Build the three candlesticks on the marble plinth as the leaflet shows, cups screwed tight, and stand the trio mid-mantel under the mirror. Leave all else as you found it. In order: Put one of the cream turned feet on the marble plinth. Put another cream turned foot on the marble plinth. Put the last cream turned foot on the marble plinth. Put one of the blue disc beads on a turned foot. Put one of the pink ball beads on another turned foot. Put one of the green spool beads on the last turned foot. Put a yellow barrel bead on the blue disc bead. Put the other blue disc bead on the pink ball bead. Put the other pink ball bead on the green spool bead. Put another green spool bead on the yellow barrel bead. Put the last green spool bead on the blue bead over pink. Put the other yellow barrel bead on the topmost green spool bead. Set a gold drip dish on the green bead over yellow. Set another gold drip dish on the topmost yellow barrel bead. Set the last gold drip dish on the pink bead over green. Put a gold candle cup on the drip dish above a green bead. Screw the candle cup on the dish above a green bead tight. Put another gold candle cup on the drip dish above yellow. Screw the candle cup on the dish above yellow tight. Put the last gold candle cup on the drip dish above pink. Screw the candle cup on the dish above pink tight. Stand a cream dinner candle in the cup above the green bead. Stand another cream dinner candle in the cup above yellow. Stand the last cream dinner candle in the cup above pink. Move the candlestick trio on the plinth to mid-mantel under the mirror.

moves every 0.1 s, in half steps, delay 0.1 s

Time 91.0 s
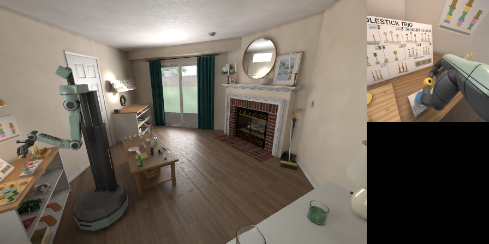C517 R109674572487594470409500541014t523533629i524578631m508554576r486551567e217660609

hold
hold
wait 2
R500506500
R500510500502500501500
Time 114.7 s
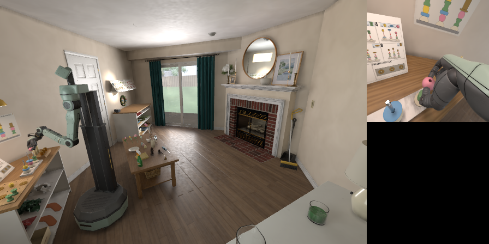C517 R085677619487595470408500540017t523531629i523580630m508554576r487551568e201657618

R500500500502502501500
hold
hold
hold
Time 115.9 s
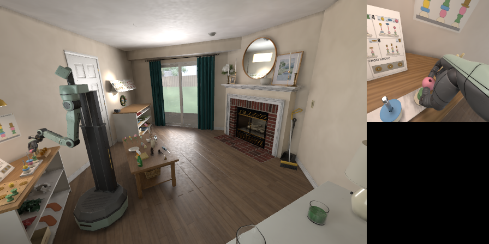C517 R086683619486595471409499541017t523531629i523580630m508554576r487551568e204657617

R500542500
R499532502
R500524500
R500518500500500500500t499506498i501493497r500501500
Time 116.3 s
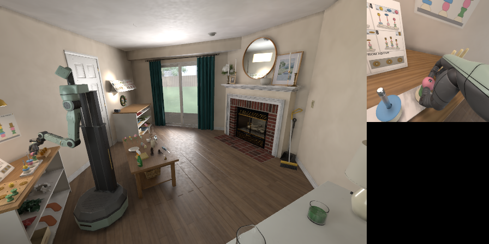C517 R086691619486595472409499541017t523531629i523580630m508554576r487551568e206658617

R500510500t500502499i501497499
Rt500499500i500501500r500499500
Rr500499500
Rt500499500
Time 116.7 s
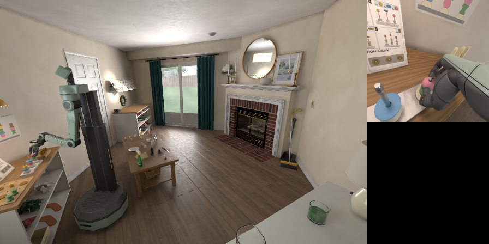C517 R086694619486595472409499541018t523531629i523582631m508554576r487551568e207658617

Rt500499500i500501500
Rt500496500i499503499
Rt500493501i499507499m500499504r500499503
Rt500495500i500505500m500500507r500499506
Rt500499499i500502500m500500507r500498509
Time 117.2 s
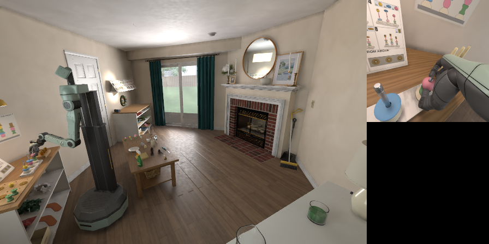C517 R086694619486595472409499541027t522524630i522587630m508553579r487550569e207658617

Rm500500507r500499507
Rm500499506r500500505
Rr500500503
Rm500500502
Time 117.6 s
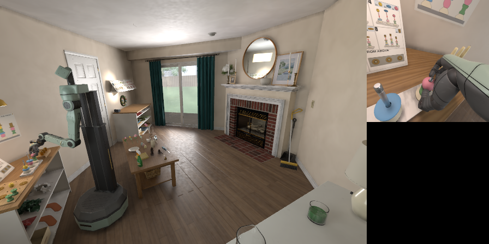C517 R086694619486595472409499541027t522524628i522588630m508552588r487548578e207658617

hold
R500498500m500500501
R500490500
R500478500
R503460499
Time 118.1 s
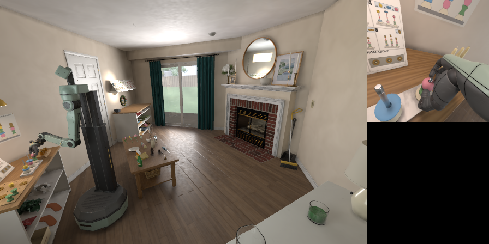C517 R086692619486595472409499541027t522524628i522588630m508552590r487548580e206658617

R507450495
R523454483500498500500
R541464468
R560468456498496499500
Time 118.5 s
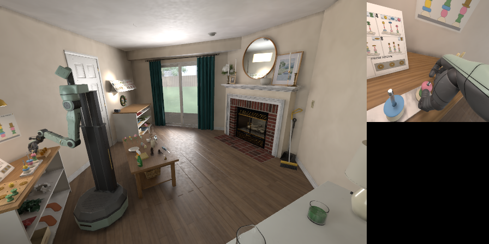C517 R089683617486595472408498540027t522524628i522588630m508552590r487548580e207658616

R572466446498494499500
R577466445499494497500
R576468442499494497500
R575472437498494499500
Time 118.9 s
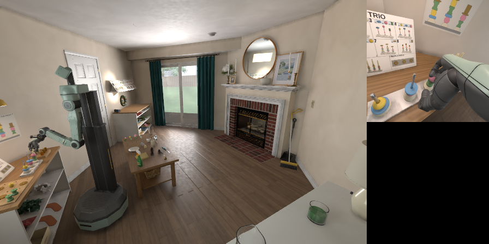C517 R105675605487595471407499537027t522524628i522588630m508552590r487548580e218660614

R573476431498494499500
R569484427499494497500
R563494421499494497500t500501500i500499500
R555504414498494499500t500502500i500498500m500500499
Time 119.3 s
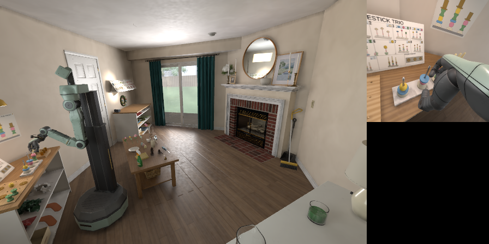C517 R120670590488595471406498534027t522524628i522588630m508552590r487548580e229661614

R548514410498494499500t500501500i500499500m500501500
R542522409499494497500
R537528406498494499500m500500501
R533530406498494499500
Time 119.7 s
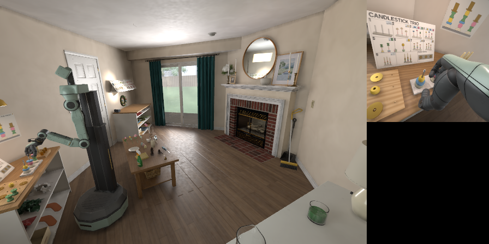C517 R131674570489595471405499531025t522526628i522587630m508553590r487548580e235660616

R532532408498494499500
R530532407497494498500
R532532408497494498500
R532530408498494499500
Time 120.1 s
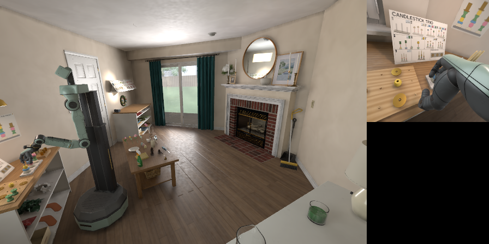C517 R138681550491595470404499527025t522526628i522587630m508553590r487548580e233661617

R532530408498494499500
R532530408498494499500
R532530408498494499500
R530530407498494499500
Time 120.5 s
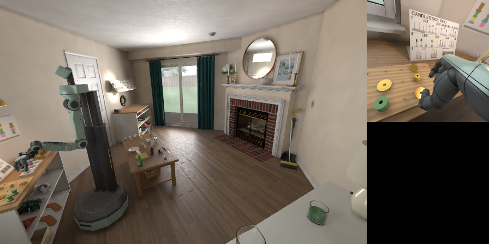C517 R145687529492595469403499523025t522526628i522587630m508553590r487548580e228661612

R532530408498494499500
R531528409498494499500
R529530413498494499500
R523536430
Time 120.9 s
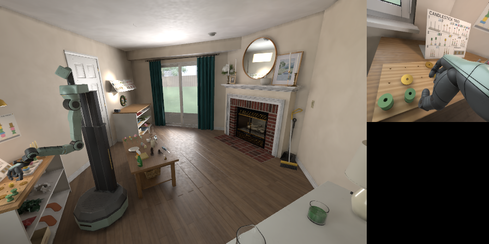C517 R152694509493595468402499519025t522526628i522587630m508553590r487548580e223660602

R518540453
R509536475498498499500
R502526492
R500514500
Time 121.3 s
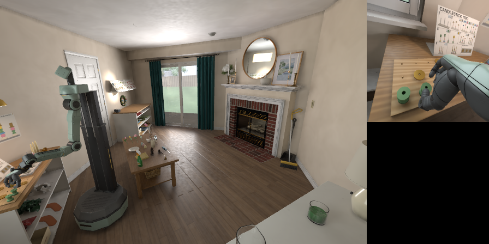C517 R155702500494595468402500518025t522526628i522587630m508553590r487548580e222659596

hold
hold
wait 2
R500506500
R500514500
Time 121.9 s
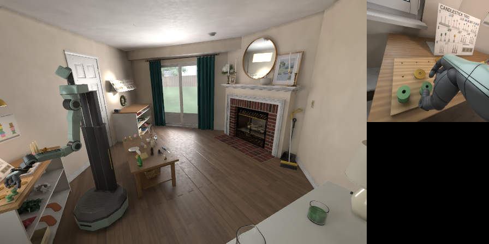C517 R155703500494594468402500518025t522526628i522587630m508553590r487548580e222659596

R502520501
R501524503
R499520502
R500514500
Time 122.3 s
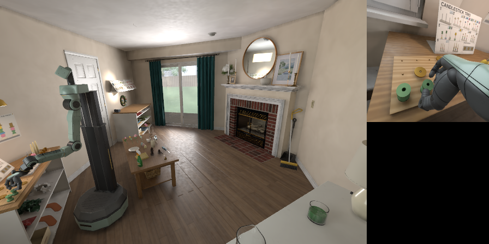C517 R155707500494595468402500518025t522526628i522587630m508553590r487548580e222659596

hold
R500502500
hold
Rt500503500i500497500
Rt500505500i501496500
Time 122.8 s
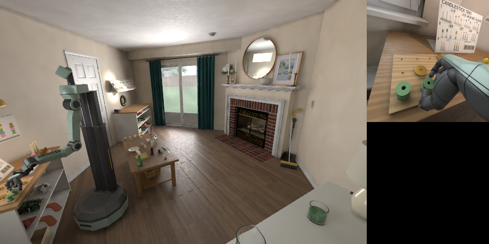C517 R155709500494594468402500518025t522526628i522587630m508553590r487548580e222659596

Ri501496500
Rt500503500i501496500
Ri500496500
Rt500497500i499500500
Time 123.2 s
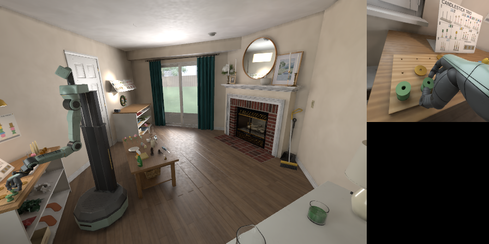C517 R155709500494595468402500518018t523530628i523582630m508553590r487548580e222659596

Rt500501499i500498499m500500498r500500499
Rt501505498i501495498m500499496r500500496
Rt500508498i501493497
Rm500500496r500500496
R500496500t500508498i501492498m500500496r500500497
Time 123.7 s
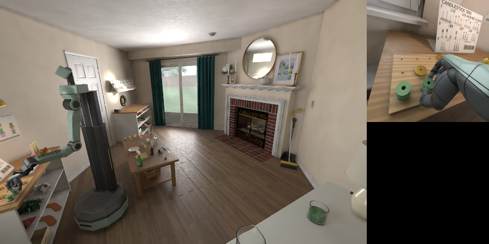C517 R155709500494595468402500518016t523531628i523580629m508552587r487548576e222659596

R500488500m500500496r500500497
R500478500i502491498m500500496r500501497
R500464500m500500496r500501497
R496452507
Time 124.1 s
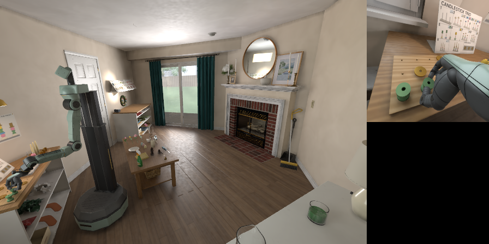C517 R155707500494594468402500518015t522532628i523580630m508552581r487549572e222659596

R487444518500502500500m500500497r500501497
R474448538500504500500
R460456562500506500500i501491496m500501498r500501498
R451462578500508500500
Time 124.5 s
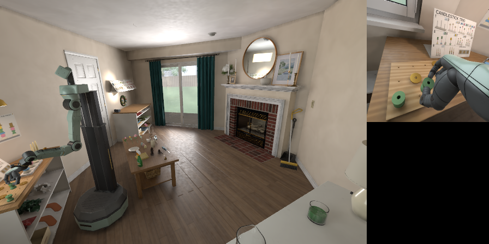C517 R152696504494594468402500519015t522532628i524580631m508552577r487550569e222659598

R448464583500508500500m500502499r500502499
R447466582502508501500
R447468582502508501500
R447466582502508501500
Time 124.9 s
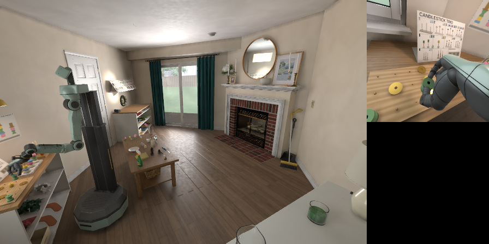C517 R141687522492594468403500525016t522532629i524580630m508554576r487552567e223660605

R448466583502510501500
R448466583502510501500
R447466582500508500500
R447466582500508500500
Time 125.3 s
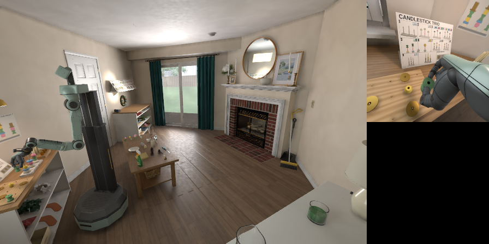C517 R129680541490594469405500531016t522532629i524580630m508554576r487552567e223660608

R447466582502510501500
R447466581502510501500
R449466577502508501500
R456472569502508501500
